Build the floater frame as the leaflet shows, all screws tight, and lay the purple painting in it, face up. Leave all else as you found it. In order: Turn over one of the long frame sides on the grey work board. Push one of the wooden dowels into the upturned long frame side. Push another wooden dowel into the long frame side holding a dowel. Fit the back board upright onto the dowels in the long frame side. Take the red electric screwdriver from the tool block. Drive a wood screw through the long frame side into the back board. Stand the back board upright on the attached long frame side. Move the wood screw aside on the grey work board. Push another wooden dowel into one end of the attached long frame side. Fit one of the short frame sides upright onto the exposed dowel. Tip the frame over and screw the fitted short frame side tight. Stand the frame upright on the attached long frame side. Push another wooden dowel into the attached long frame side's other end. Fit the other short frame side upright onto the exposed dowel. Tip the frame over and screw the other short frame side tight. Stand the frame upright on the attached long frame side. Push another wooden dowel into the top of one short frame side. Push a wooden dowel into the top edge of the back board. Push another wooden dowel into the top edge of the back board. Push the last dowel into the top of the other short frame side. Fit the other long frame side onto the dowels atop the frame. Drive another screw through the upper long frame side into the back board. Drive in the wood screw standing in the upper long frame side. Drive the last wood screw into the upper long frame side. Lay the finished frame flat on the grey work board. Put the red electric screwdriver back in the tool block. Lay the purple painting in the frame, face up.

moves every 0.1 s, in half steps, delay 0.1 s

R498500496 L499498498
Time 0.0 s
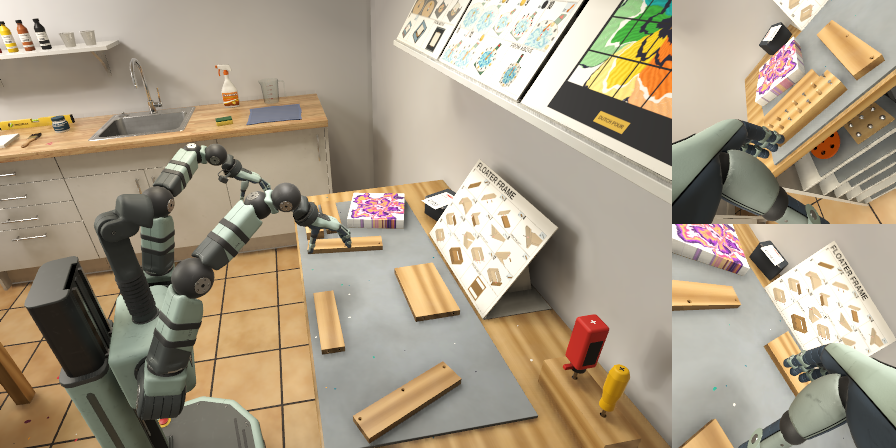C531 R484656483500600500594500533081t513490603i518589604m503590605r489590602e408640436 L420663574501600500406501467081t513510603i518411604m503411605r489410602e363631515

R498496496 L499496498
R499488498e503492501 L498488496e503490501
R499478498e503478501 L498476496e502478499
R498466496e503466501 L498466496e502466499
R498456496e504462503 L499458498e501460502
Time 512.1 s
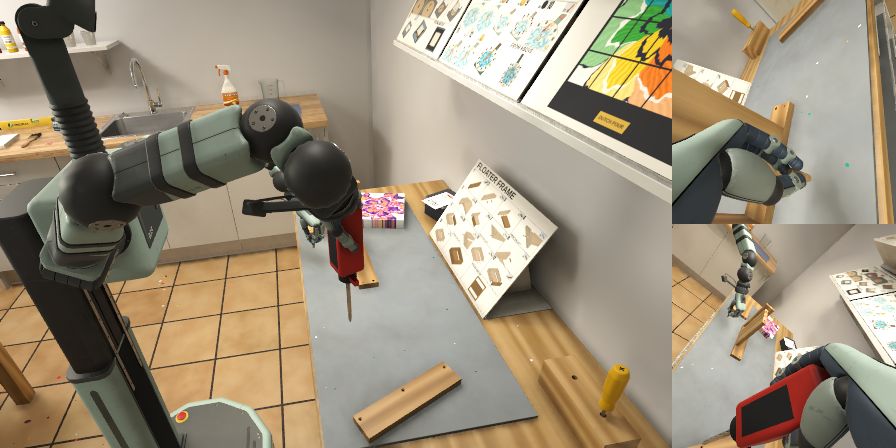C531 R493582381501599514522486597026t483518596i518550603m505561605r488561602e424549364 L471675520500600500417500557002t513469604i520455605m506453605r492466554e399601572

L506498481500490500500
L517496459500478500500t500496499m500502499
L527498440500470500500r500500499
L534500432502464499500r500500498
L535500426502462499500i499502500
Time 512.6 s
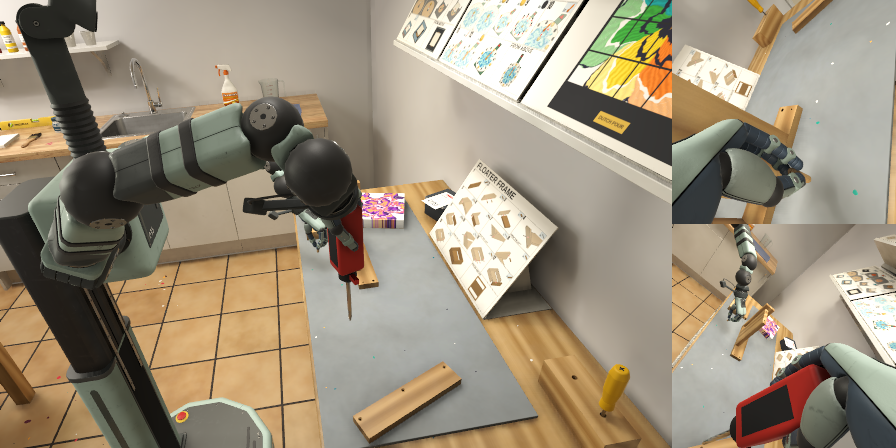C531 R493582381501599514522486597026t483518596i518550603m505561605r488561602e424549364 L476675511500600500409500542001t513468604i520455605m506454605r492466553e405601568

L534498429500462500500e575508437
L536498433500460500500i499502499r500500499e575512428
L537498439500460500500i500501499
L543498449500460500500t499498500
L551498464502462499500t499499500r500500501
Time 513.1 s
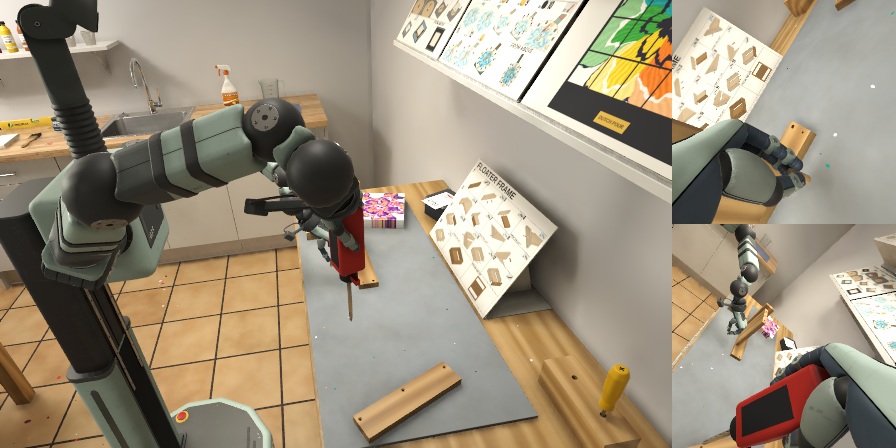C531 R493582381501599514522486597026t483518596i518550603m505561605r488561602e424549364 L486675493500600500400500508001t513468604i520455605m506454605r492466551e424603551

L558500478502462499500
L566500487499460498500
L572502500499460498500i500499500m500501499r500500501e532514419
L575502508500462500500
L570504512500462500500t500499500r500500501
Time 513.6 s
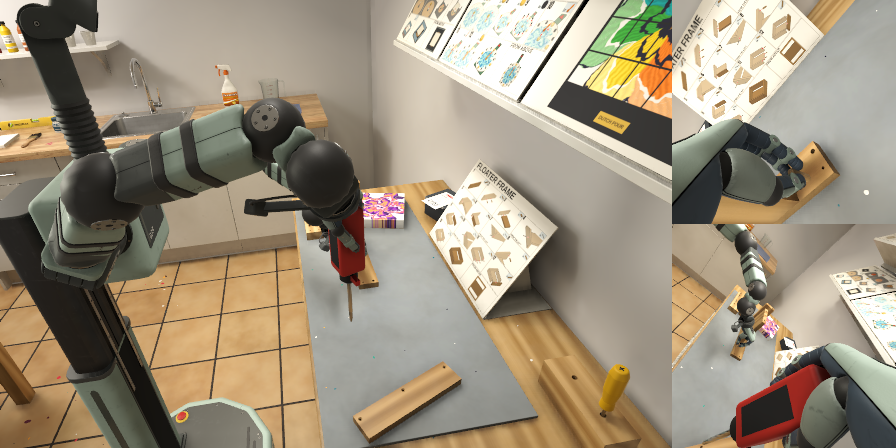C531 R493582381501599514522486597026t483518596i518550603m505561605r488561602e424549364 L504676488500600500404500473002t513469604i520455605m506454605r492466553e435604530

L565506511501464497500i500501500m500501500
L543518509501478497500
L520530507502492499500
L504532507
L498524505
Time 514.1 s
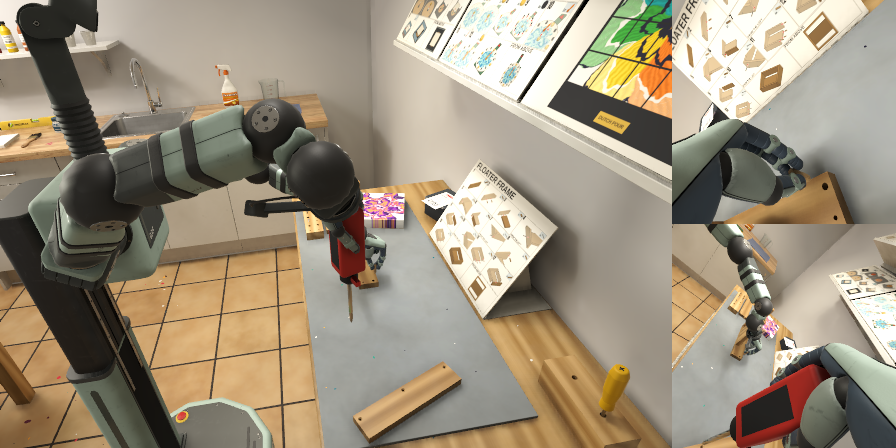C531 R493582381501599514522486597026t483518596i518550603m505561605r488561602e423549364 L516681490499600500411500454002t512469605i520455605m506454605r492466553e439607511

L496512505499500498500r500500501
hold
L496498500
hold
hold
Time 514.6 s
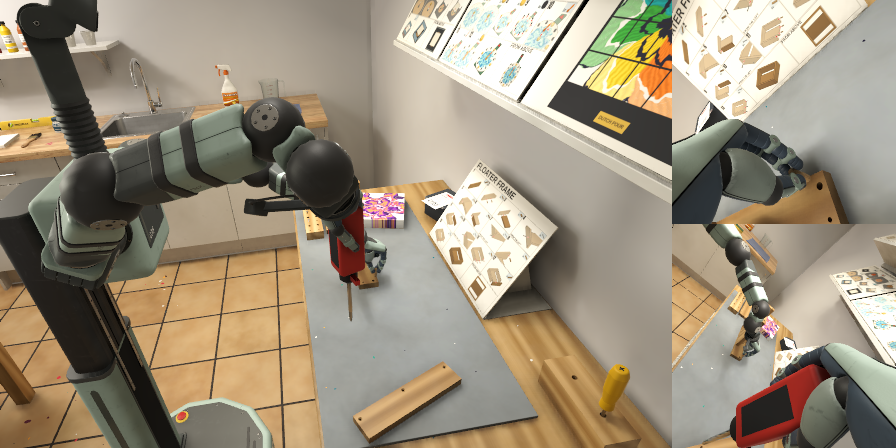C531 R493582381501599514522486597026t483518596i518550603m505561605r488561602e423549364 L516683490500600500411500454002t512469605i520455605m506454605r492466554e438609510

L495498503
L492500502
L491502500
L489504497
L486506496
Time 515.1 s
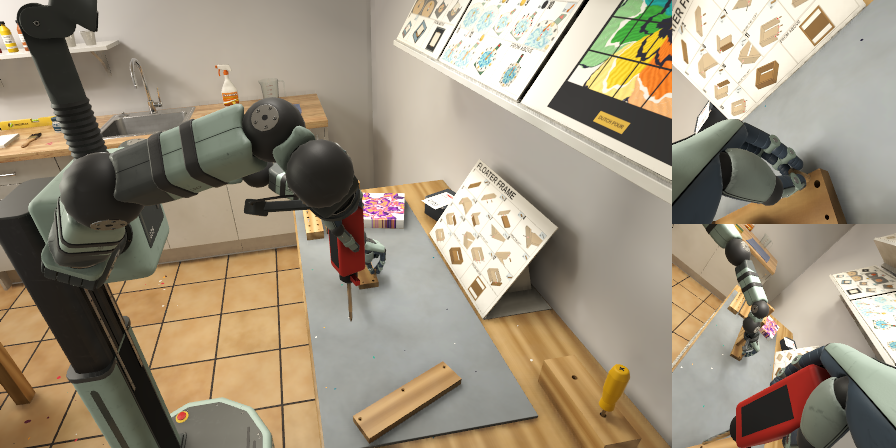C531 R493582381501599514522486597026t483518596i518550603m505561605r488561602e423549364 L516684490500600500411500454002t512469605i520455605m506454605r492466554e438610510

L487504498
hold
hold
Ri499481491m499485495
hold
L494498501
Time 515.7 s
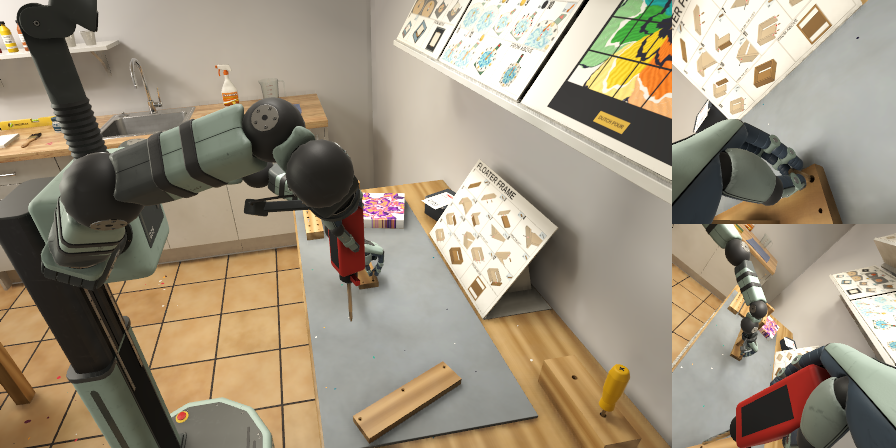C531 R493582381501599514522486597026t483517596i517551603m506561605r488561602e423549364 L514685489500600500411500454002t512469605i520455605m506454605r492466554e438610510

Ri501479489
L495498503
hold
L495498503
Ri499481490
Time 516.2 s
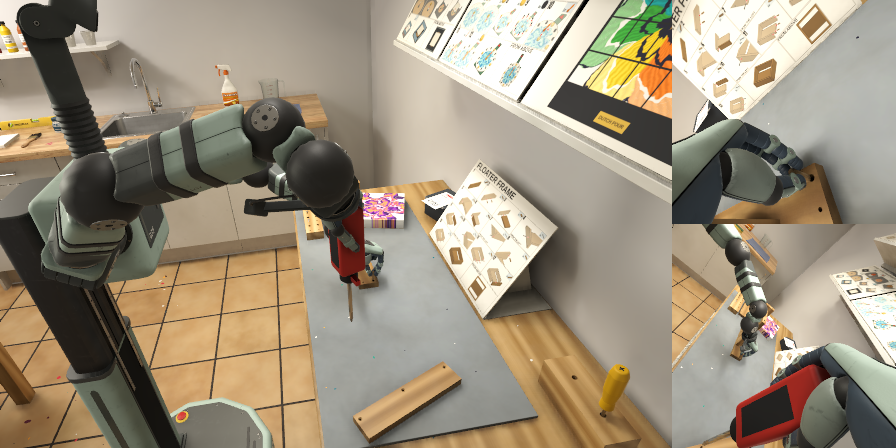C531 R493582381501599514522486597026t483517596i518550603m506560605r488561602e423549364 L514685489500600500411500454002t512469605i520455605m506454605r492466554e438610511

L496500502
hold
L497502499
L497504499
L496506500
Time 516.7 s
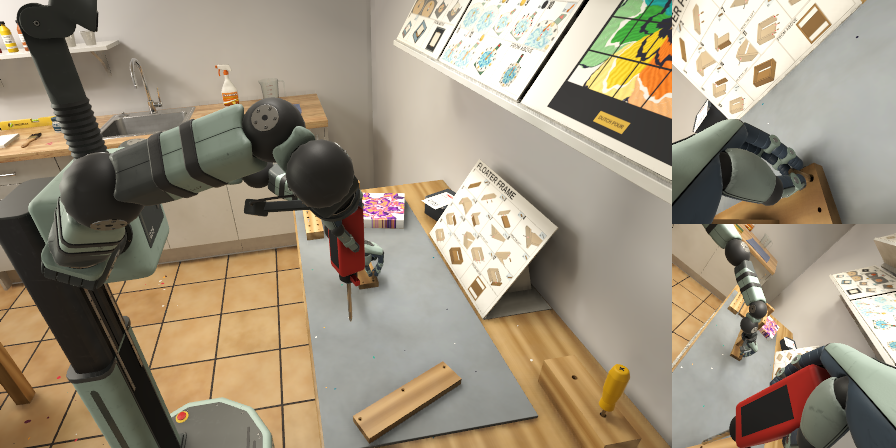C531 R493582381501599514522486597025t483518597i519550603m506561605r488561602e423549364 L514685489500600500411500454002t512469605i520455605m506454605r492466554e438610510

L495504503
L495504503
L495504503
Lm499500500
Ri498482491m499486495
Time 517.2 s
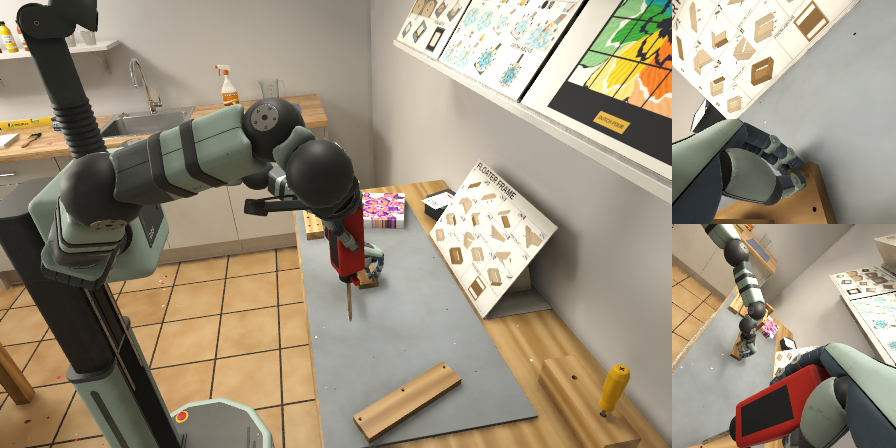C531 R493582381501599514522486597025t483518597i519550603m506561605r488561602e423549364 L514687489500600500411500454002t512469605i520455605m506454605r492466554e438611510

hold
hold
Ri496486494r501490497
Lt501500500
Lt500501500i500499500m500499500
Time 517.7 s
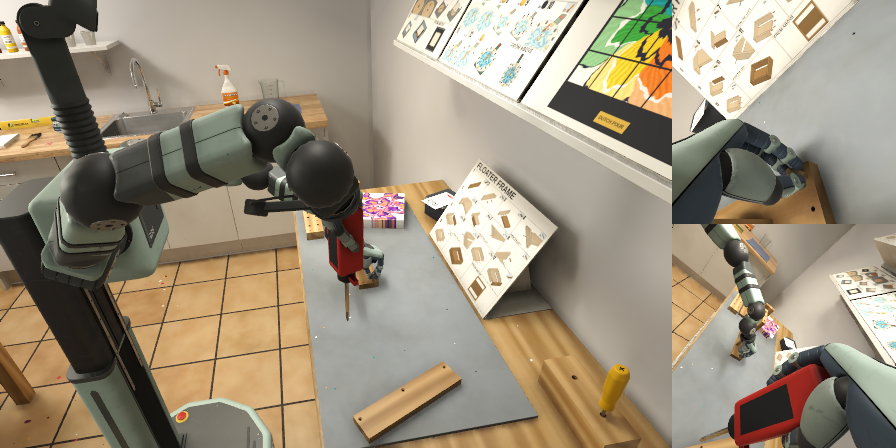C531 R493582381501599514522486597024t484518597i522549603m508561605r489561602e424549364 L514687489500600500411500454002t512469605i520455605m505454605r492466554e438611510

hold
Lt500502500i500498500m500498500
Lt500502500i500498500m500498500
Ri495485493 Lt500505500i500494500m500495500
Lt500507500i500491500m500492500r500500501
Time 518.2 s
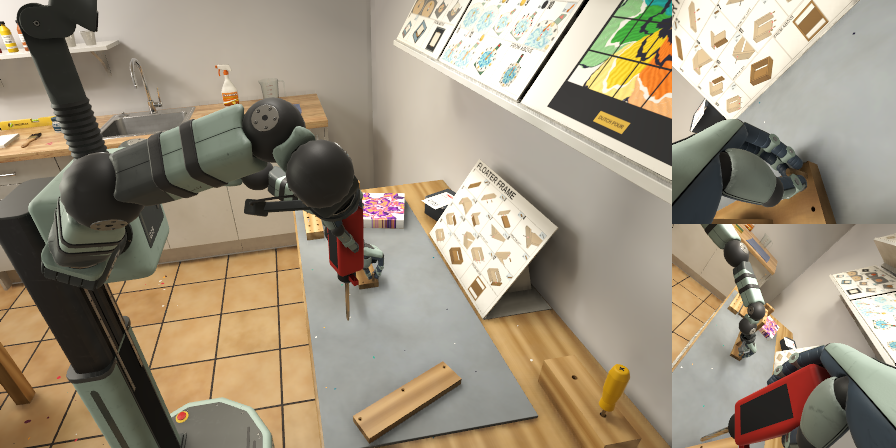C531 R493582381501599514522486597025t484518597i522550603m508561605r488560602e423549364 L514687489500600500411500454005t513471605i520453605m505452605r492466554e438611510

Lm500494500
Ri497482491 Lt500503500
hold
hold
Ri495484492r502491497
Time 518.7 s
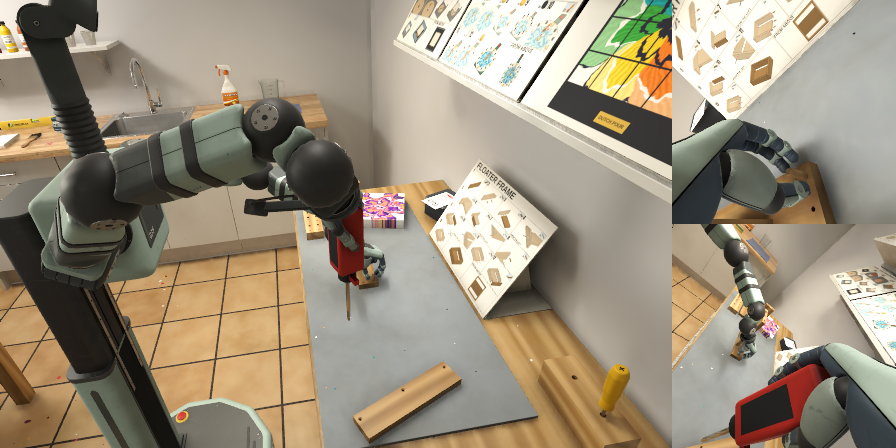C531 R493582381501599514522486597025t484518597i521550603m507561605r488560602e423549364 L514687489500600500411500454020t512477605i520445605m505445605r492466555e438611510

hold
L495494503
Ri501477488 L495488503
L496480502
L496474502
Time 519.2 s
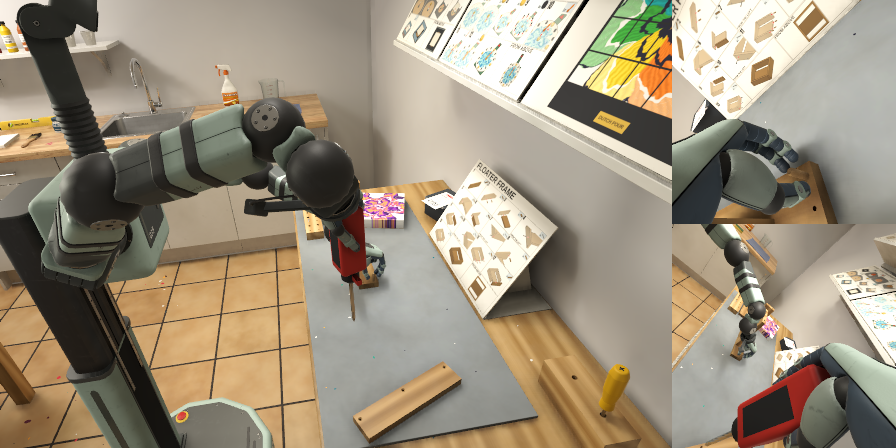C531 R493582381501599514522486597026t482518596i516552603m507560605r487561602e423549364 L514686489500600500411500454020t513477605i520445605m505445605r492466555e438611510

Ri499480490 L492472502
L485476501
L480484502
L479492502
L483496502
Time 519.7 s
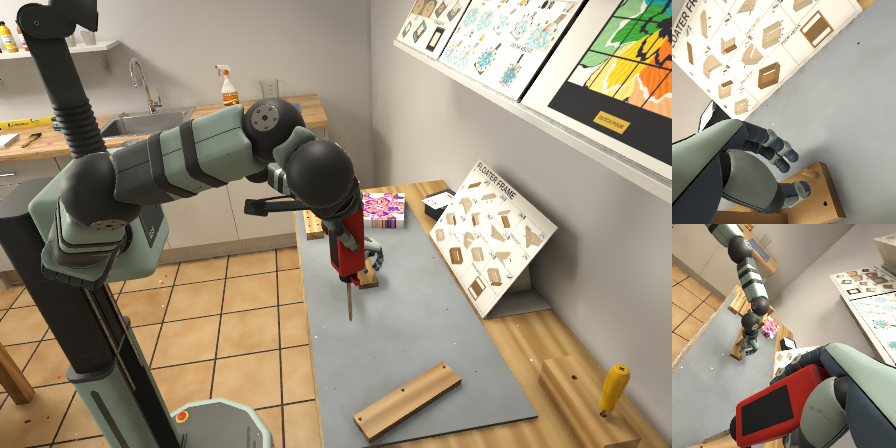C531 R493582381501599514522486597025t483518597i518551603m507560605r488561601e423549364 L512681489500600500411500454020t513477605i520445605m505445605r492466555e438608513

L489498501
hold
hold
L494506501
L494512501
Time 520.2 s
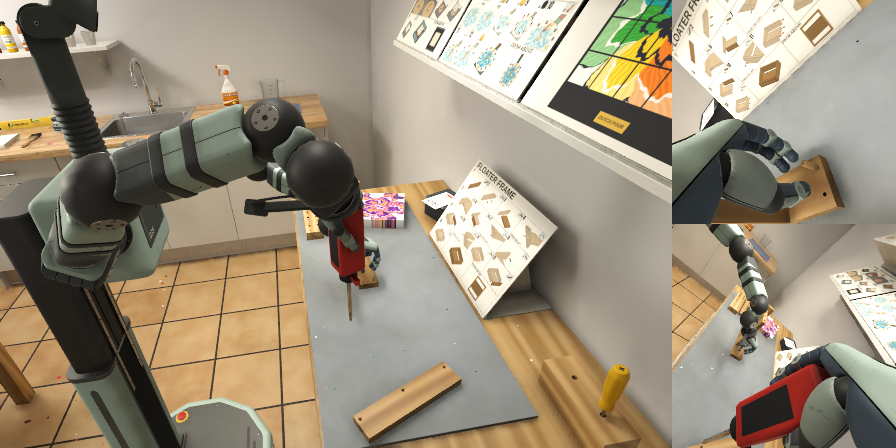C531 R493582381501599514522486597025t483518597i518551603m507560605r488561601e424549364 L511681489500600500411500454020t513477605i520445605m505445605r492466555e438607515

L496514500
L496512500
L495512503e498514496
L495512503e498514496
L495514503e498516492
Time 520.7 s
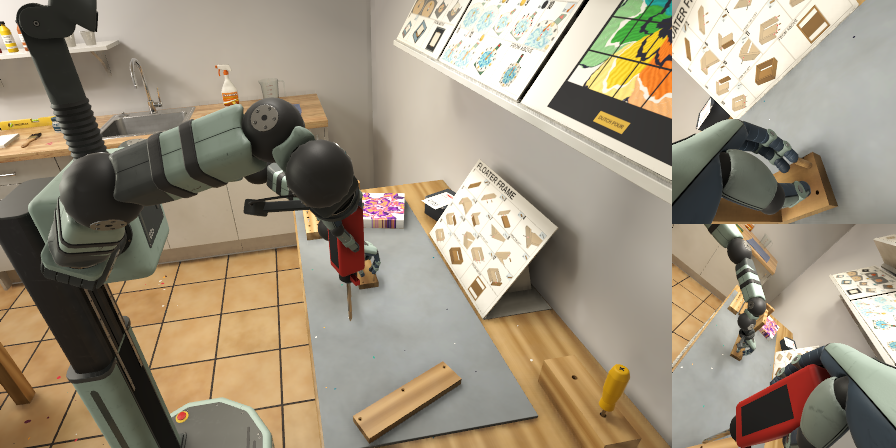C531 R493582381501599514522486597025t483518597i518551603m507560605r488561601e424549364 L510684488501600500411501454020t513477605i520445605m505445605r492466555e438609515

L493516504e499510494
L492516502499500503500i499499501e499510494
hold
hold
hold
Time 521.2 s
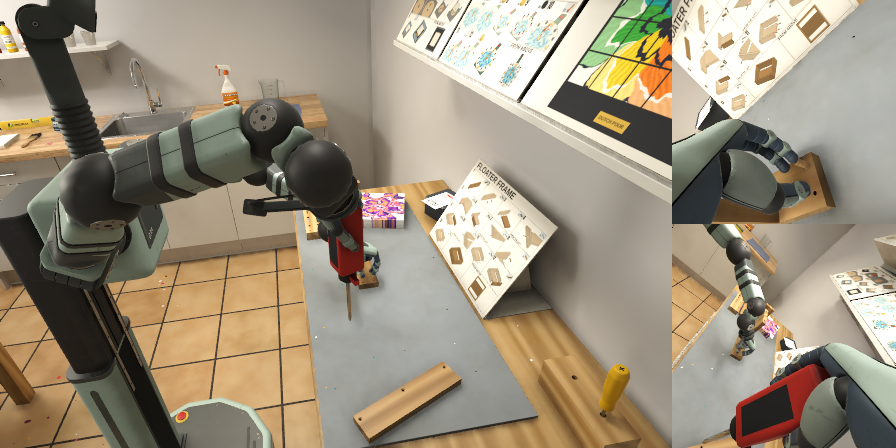C531 R493582381501599514522486597025t483518597i518551603m507560605r488561601e424549364 L510685488501600500412501453019t513477605i519445605m505445605r492466555e438611515

L491518505
L491522505i501498501
L491526505
L491530505
L491534505
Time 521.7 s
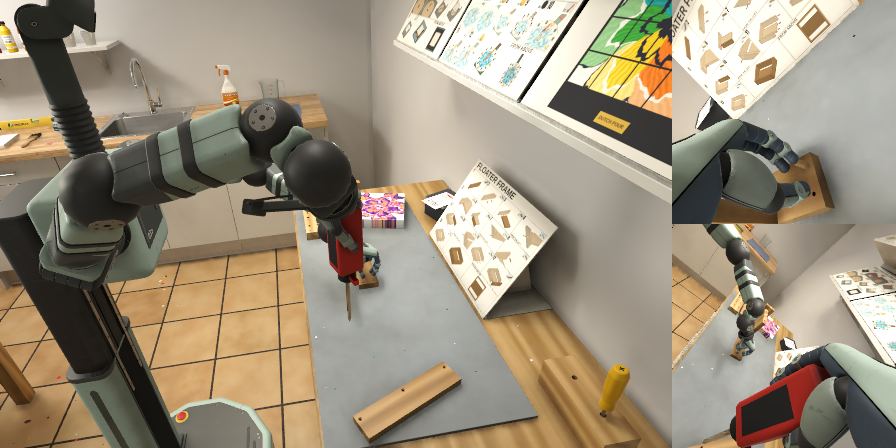C531 R492582381501599514522486597025t483518597i518551603m507560605r488561601e424549364 L511686488502600500412502453019t513477605i520446605m505445605r492466555e438611514

L488534504i501496501
L488534504i501495501
Li501494502
hold
Li501492503
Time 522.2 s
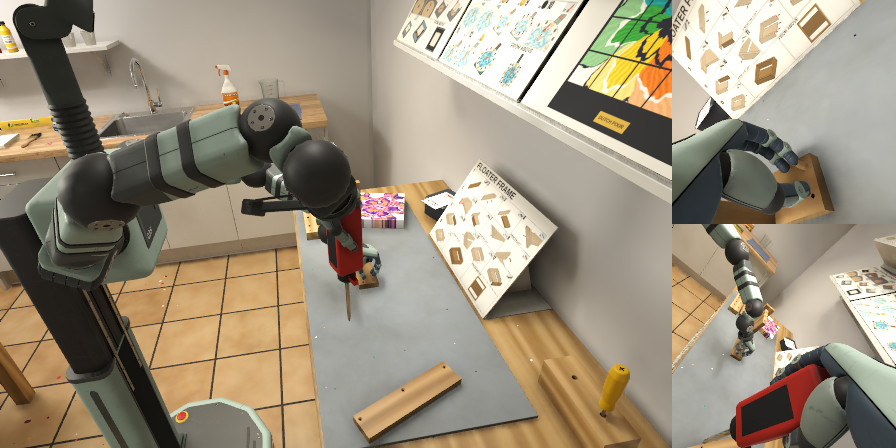C531 R492582381501599514522486597025t483518597i518551603m507560605r488561601e424549364 L511686488503600500412503453018t513477605i520448604m505445605r492466555e438612514

hold
L486526503i501491503
L486518503i502490504
L488504504
L491490505i502491503
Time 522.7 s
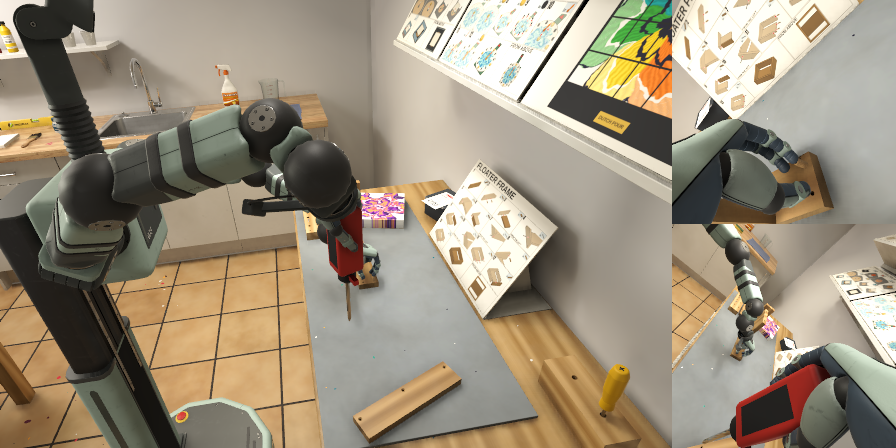C531 R493582381501599514522486597025t483518597i518551603m507560605r488561601e424549364 L510686488502600500412502453019t513477605i520445605m505445605r492466555e438612514

L494472501
L494452494498500501500i500499500
L479440470496502497500i499505498
L462438443494506494500i499506498
L455436424493508492500i499505498
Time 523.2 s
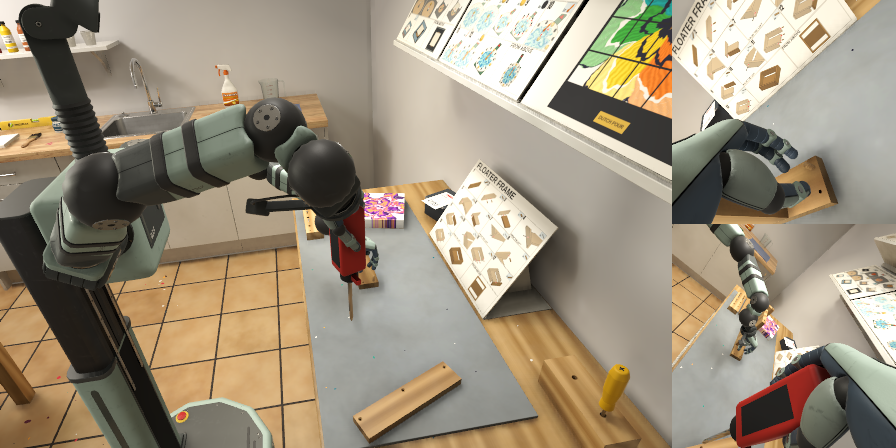C531 R493582381501599514522486597025t483518597i518551603m507560605r488561601e424549364 L508676484501600498411500455021t513477605i521441606m505445605r492466555e438607516

L455438420492508493500
L453438421490510494500e506466481
L448440424490512494500e506446478
L436448444492510498500e504434482
L418460469495508503500e499432494
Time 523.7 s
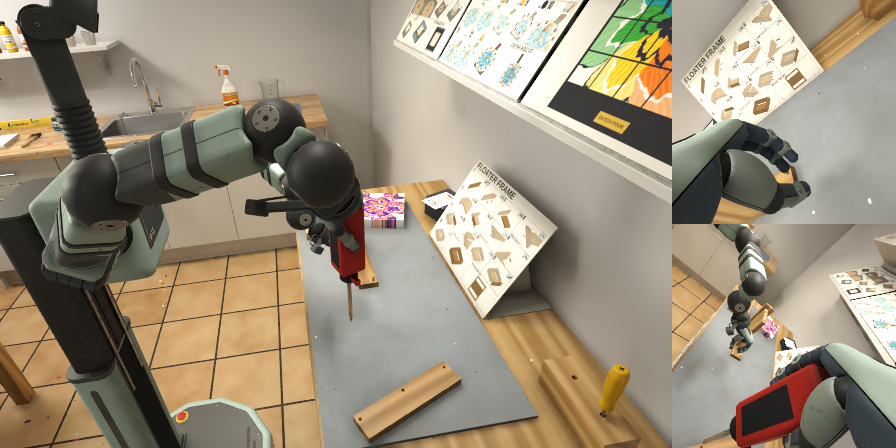C531 R493582381500599514522486597025t483518597i518551603m507560605r488561601e424549364 L496660463508599490407503463020t513477605i520445605m505445605r492466555e439597513

L409484508501502506500e494436506
L413512545507494510500e491444509
L419536564512488509500e492456502
L424548566512484509500e494466489
L434550554510486506500e496474472
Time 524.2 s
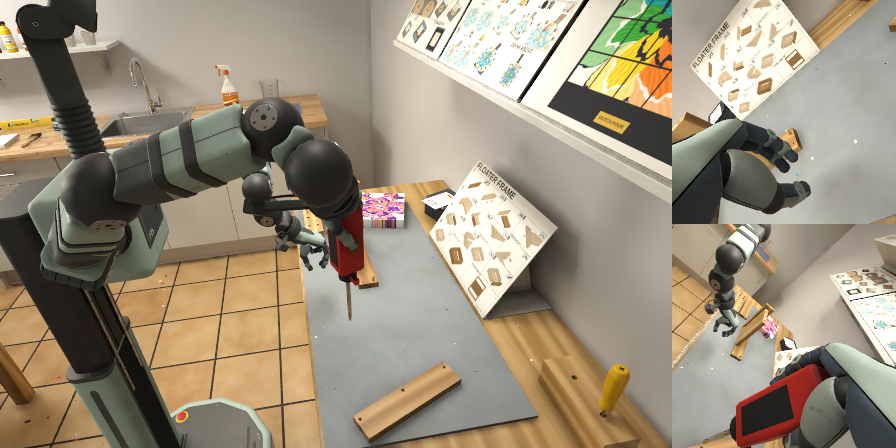C531 R493582381501599514522486597025t483518597i518551603m507560605r488561601e424549364 L474662470502600494408500460020t513477605i520445605m505445605r492466555e438582514

L448542542509488504500e498480467
Rm497486496r503491498 L464526526506492503500e499490473
Le500496487
hold
L497500504
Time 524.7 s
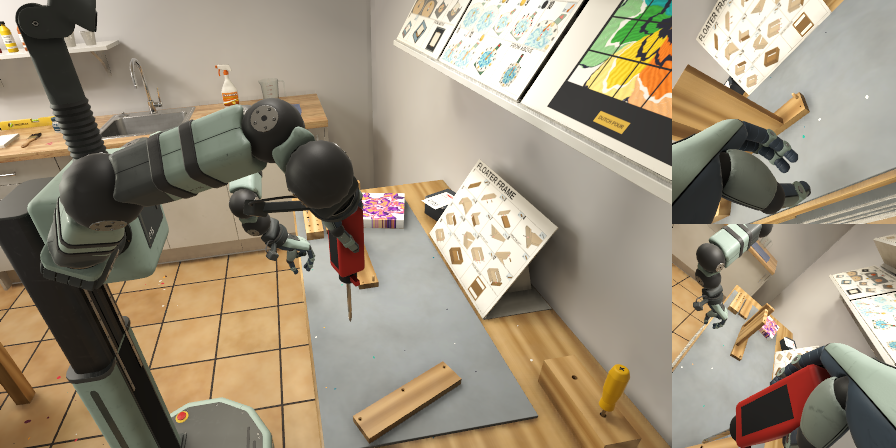C531 R493582381501599514522486597025t483518597i518551603m506561605r488561602e424549364 L465669477500600499412499453020t513477605i520445605m505445605r492466555e437577508

hold
B502504503
B508514509
B515528518
B521540527
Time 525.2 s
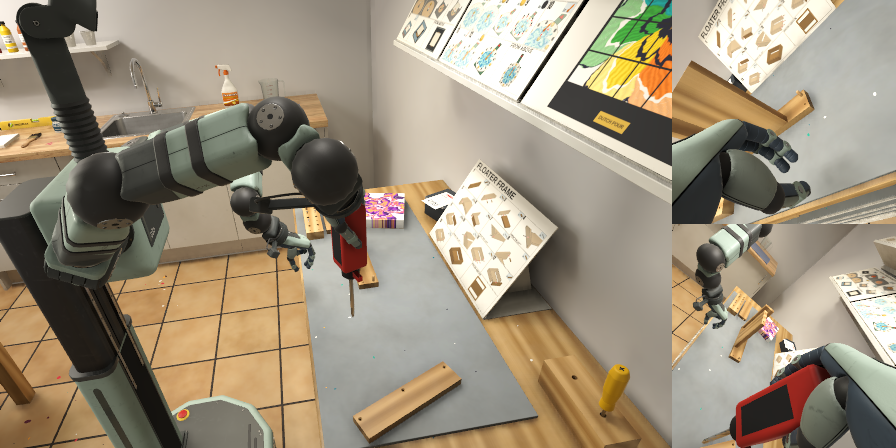C531 R495582385501599515520485597025t483518597i518551603m506561605r488561602e426549367 L466669481500600500412500452020t513477605i520445605m505445605r492466555e437577512

Rm498485495 B525549533
B528553536
B527551534
B525546531
B519536524
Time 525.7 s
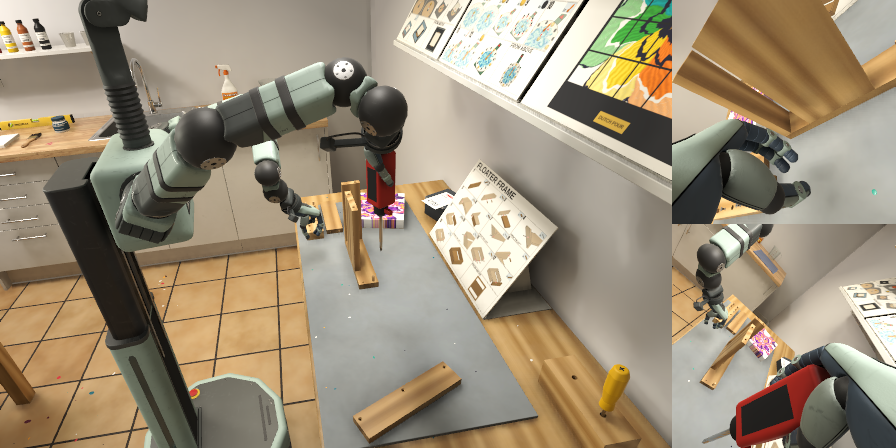C531 R512582434498599513508487599025t483518597i518551603m506561605r488561602e443549402 L471670525499600499419499442020t513477605i520445605m505445605r492466555e439577547

B512523515
L495496491502500499500 B505509507
hold
hold
hold
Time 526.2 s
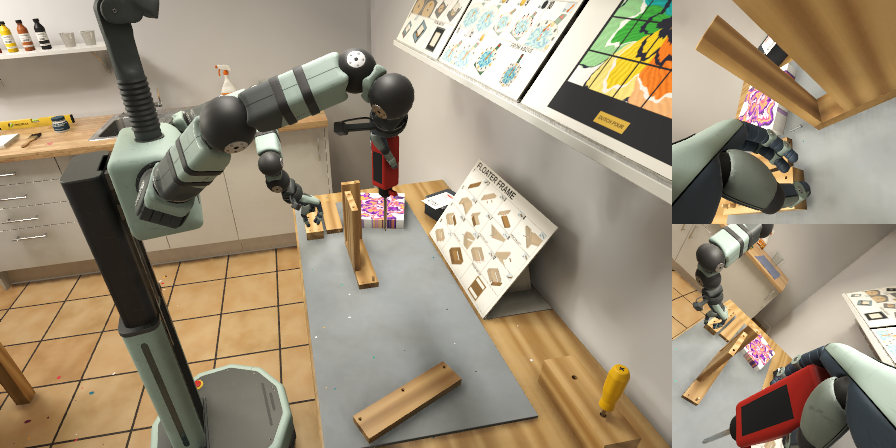C531 R515582446498599514504486599025t483518597i518551603m506561605r488561602e450549417 L471669536500600499421500439020t513477605i520445605m505445605r492466555e438576561

hold
hold
hold
hold
hold
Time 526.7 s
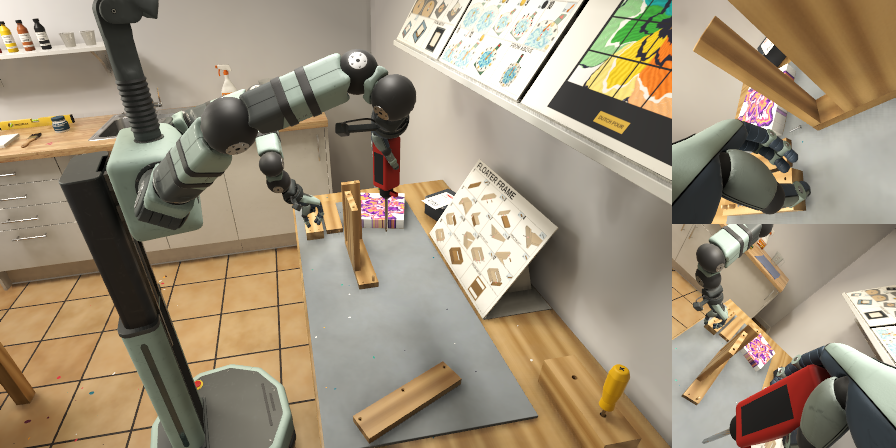C531 R515582447498599514504486599025t483518597i518551603m506561605r488561602e450549417 L471670537500600499421499439020t513477605i520445605m505445605r492466555e438577562

hold
hold
Lt500501500i500498501
Lt500509501i499489502m500508493
Lt500521501i497477501m499516480
